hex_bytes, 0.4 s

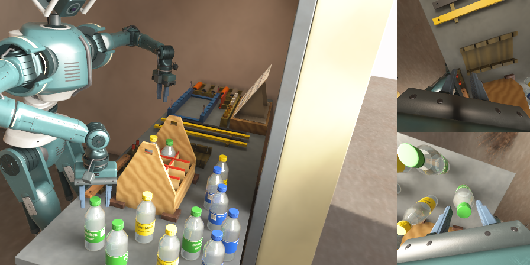R -222 625 865, -1 100 0, -96 -1 -27, 56. L -105 533 1580, 0 100 0, 72 0 -70, 32. Base. Camera 1539, 5 40 92, 99 -12 0

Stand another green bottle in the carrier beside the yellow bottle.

80180280581A7FB7FFC65800800800800800800B57800800800
